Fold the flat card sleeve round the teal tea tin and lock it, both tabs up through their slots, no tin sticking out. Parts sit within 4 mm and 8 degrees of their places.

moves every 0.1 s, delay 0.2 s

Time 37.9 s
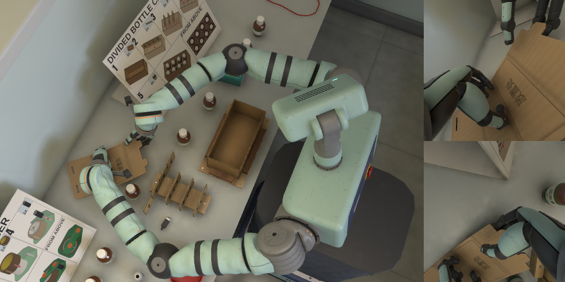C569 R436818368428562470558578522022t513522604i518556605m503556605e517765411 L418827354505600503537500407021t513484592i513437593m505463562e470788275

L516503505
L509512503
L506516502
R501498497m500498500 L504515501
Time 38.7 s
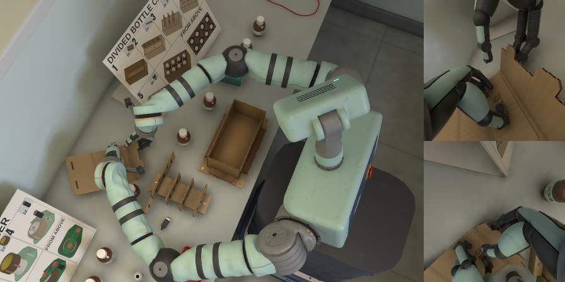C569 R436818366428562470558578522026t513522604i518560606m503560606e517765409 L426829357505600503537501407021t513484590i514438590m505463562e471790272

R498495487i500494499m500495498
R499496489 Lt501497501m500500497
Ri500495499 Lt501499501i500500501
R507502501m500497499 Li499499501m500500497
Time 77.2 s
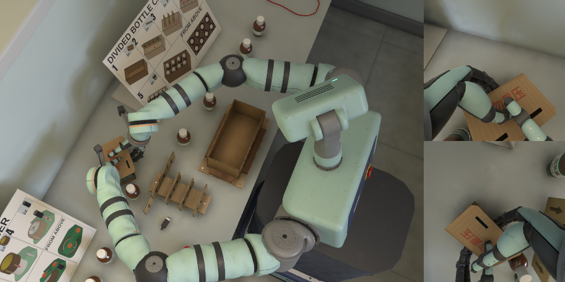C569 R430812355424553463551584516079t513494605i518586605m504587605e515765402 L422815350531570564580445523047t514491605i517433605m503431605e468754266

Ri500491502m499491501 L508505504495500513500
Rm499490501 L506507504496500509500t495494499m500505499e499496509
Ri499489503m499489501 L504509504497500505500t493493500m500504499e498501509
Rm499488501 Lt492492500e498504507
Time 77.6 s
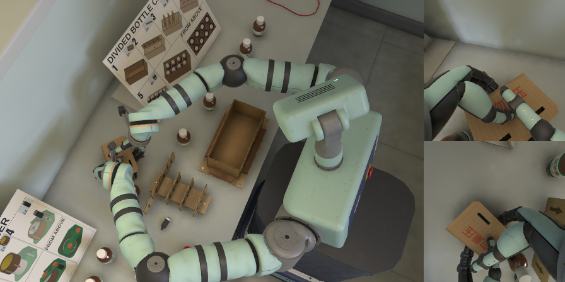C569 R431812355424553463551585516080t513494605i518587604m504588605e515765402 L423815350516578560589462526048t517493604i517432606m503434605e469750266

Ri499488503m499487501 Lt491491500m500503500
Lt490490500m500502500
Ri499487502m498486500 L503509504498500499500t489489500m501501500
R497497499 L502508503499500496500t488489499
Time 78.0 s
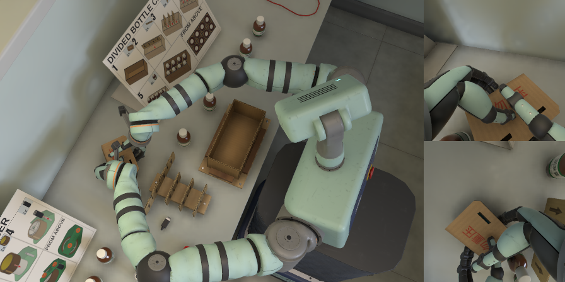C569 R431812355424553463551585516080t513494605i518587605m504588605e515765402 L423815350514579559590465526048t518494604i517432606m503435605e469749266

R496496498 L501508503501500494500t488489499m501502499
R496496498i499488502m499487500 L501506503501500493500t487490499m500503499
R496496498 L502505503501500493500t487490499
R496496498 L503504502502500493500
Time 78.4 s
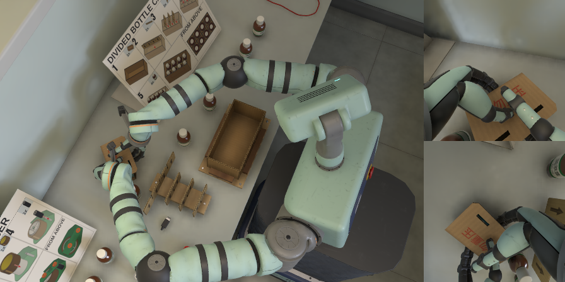C569 R430812355424553463551584516078t513494605i518585605m503586605e515765401 L423815350521577561587457525046t516490604i517432606m504431605e469750266

L504504501502500495500i501501499
Rm501487501 L504504502t491493498m500508500
Lm499510499
Lt492494498i500502500m499510500
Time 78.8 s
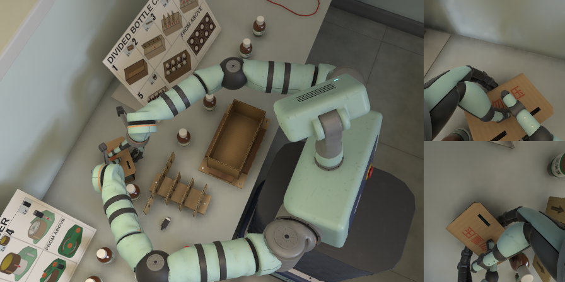C569 R430812355424554463552584516078t513495605i517585605m502585605e515765400 L422815350527572564582448524046t511487605i518431606m504428605e469752267

Rm501487501 Lt493494498m499511499
Ri501487503 L505503502500501498500m499512499
L505503502501501495500t494495498
Rm502487501 L504503502502501494500t495495499m499513499
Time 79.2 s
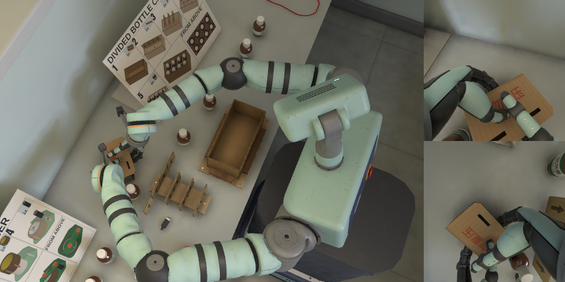C569 R430812354424554463552584516078t513495605i517585605m502585605e515765400 L422815350527572563582448524046t510488604i518431605m504428605e469752267

L504502502503501494500i499502500m499514499
Ri501491501 L505501503502501495500t500499500
Rm501490500 Lm498515499
Ri500493501m501491500 Lt503502501i500502500m498516499
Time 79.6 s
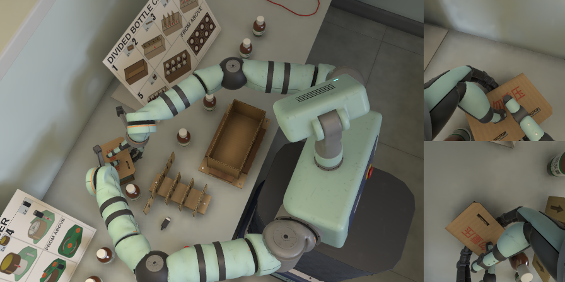C569 R430812354424554463552584516075t513495605i518581606m503582606e515765400 L421815350533569565578442522042t506484603i518432605m505428605e468753267

Ri500494501 Lt504502501
Rm501493501 Lt505504501m498516498
Ri500495501 Lm499516498
R498498499m501493501 L507502503500500501500t503503500m499517497
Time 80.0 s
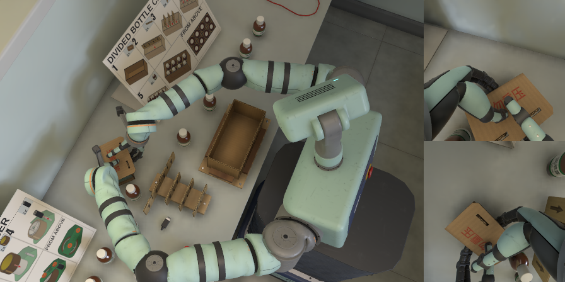C569 R430812354424554463552584516075t513495605i518582606m504582605e515765400 L421815350533569565578442522043t509486604i518433605m504429606e468753267

Ri500495501 L508503504498500504500
Rm500493501 L508504504497500506500i500499500
Ri500495501 L509504504497500507500
Ri499495501 L508504504497500507500
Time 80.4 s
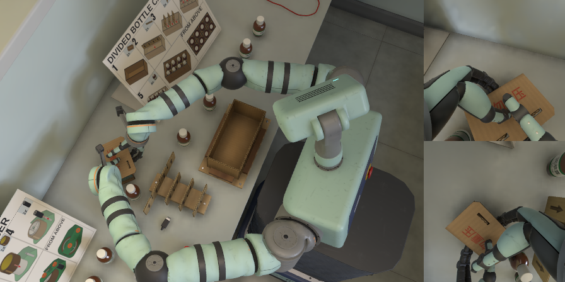C569 R430812354424554463552584516077t513495605i518583606m504584605e515764400 L422815350529572563582447523044t513489604i518433605m504431605e469752267

Ri499494501 L508504503497500507500
L508505503497500508500
Rm500490500 L507505504497500508500t499499500
Ri500493501 L507504503498500505500t498499500
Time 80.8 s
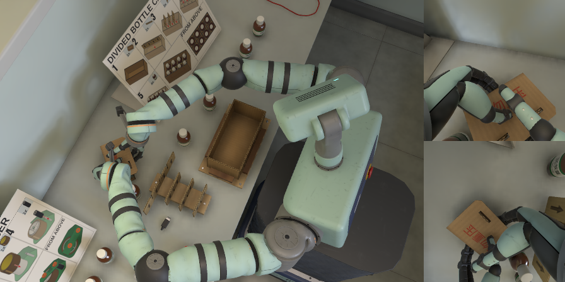C569 R430812354424554463552584516079t513495605i518585605m503586605e515765400 L422816350518578560588460526045t514490604i518432605m504433605e469750267

Rm500489500 Lm499512497
Lt495498501m499512497
Lm500511497
Ri499492502m500488501 L505505503t494498500i500499500m500510497
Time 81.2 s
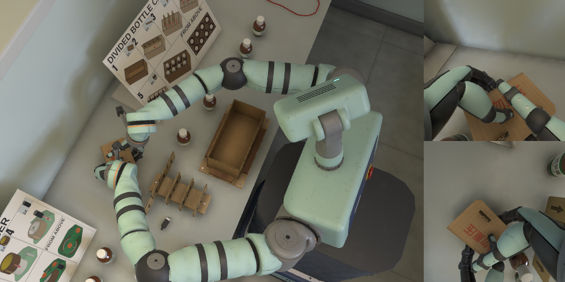C569 R430812354424554463551584516079t513495605i518585605m504586605e515765400 L423816350513580558591466526045t516491604i518432605m503434606e469749267

R503498501 L502504502499500498500t494504500i500493500m500504498
R510498504 L497501500500500496500t493512499i500488500m500498499e498501507
R515498506 L494498499501500495500t492514499i500489500m500494500
R518498507i501500500m500498500 L492493497501500496500t494512499m500489501
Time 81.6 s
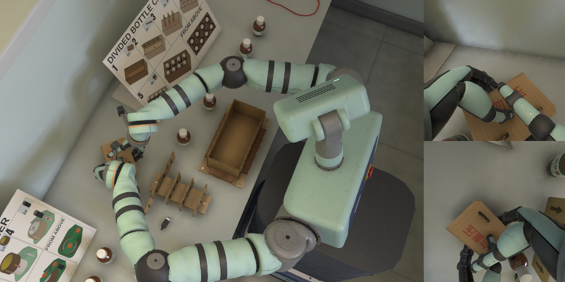C569 R431812355424553463551585516075t513495605i517582606m504582605e515765401 L422817350515580558590464526048t515492605i518428605m502435605e469749267

R523492507i501505499m500507500 L494480497501499497500t500505500m501488501
R528486509i501506499m500509500 L498467498501499497500t504499500m501491500
R526479509 L499460500501500498500t504497501
R521473508 L499459500501501498500t503497500
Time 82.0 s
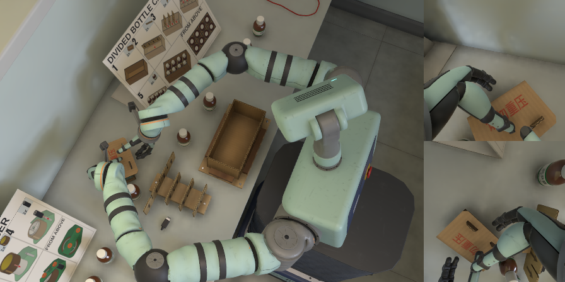C569 R439810358423552463550585516073t513495605i518581606m504579606e517764412 L419811349520577560587457526071t509505604i518420605m503423606e469749267

R516469506 L499459499501500498500m500499500
R514469505m500501500 L499460499501500498500
R510477503 L500472500
L501488501
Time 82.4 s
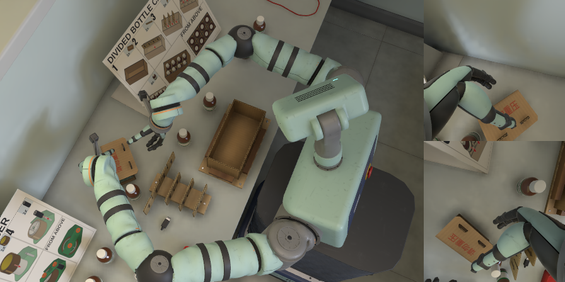C569 R447798361423552463550585515077t513495605i518584606m504584606e521757421 L418794349523576561585454525069t513502604i518420605m503420605e471743266

R501497501 L501496501
hold
hold
hold
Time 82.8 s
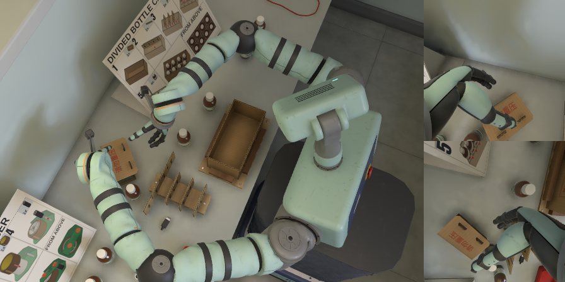C569 R448794361423552463550585516077t513495605i518584606m504584606e523754422 L418789349524575561585454524069t513502604i518420605m503420605e472740266

hold
R502499502 L503497500
R502499502
hold
hold
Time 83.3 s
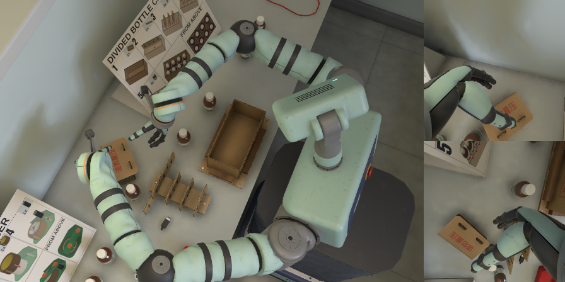C569 R449794362423552463550585516077t513495605i518584606m504584606e523754422 L418789349523575562585454524070t513502604i518420605m503420605e472740266

hold
hold
hold
hold
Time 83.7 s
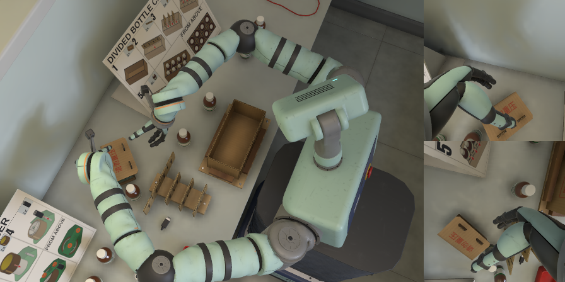C569 R449794362423552463550585516077t513495605i518584606m504584606e523754423 L418789349523575561585454524070t513502604i518420605m503420605e472740266

hold
hold
hold
hold
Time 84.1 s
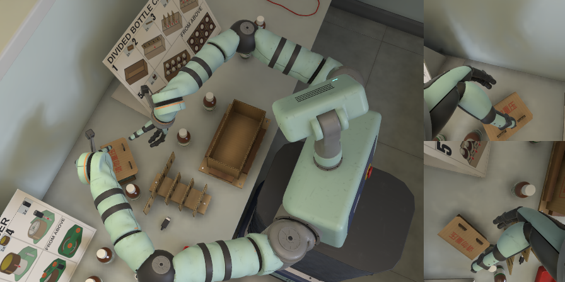C569 R449794362423552463550585516077t513495605i518584606m504584606e523754423 L418789349523575561585454524070t513502604i518420605m503420605e472740266

done
